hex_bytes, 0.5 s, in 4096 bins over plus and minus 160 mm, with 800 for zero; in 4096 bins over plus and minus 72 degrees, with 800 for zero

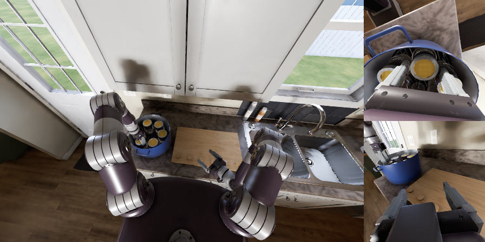R 148 740 302, -59 26 76, 79 0 61, 94. L -301 760 433, 0 100 1, -79 0 61, 81. Base. Camera 906, 0 78 62, 100 0 0

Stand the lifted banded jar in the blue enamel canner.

80080080080080080000083F558433800800800249800800800
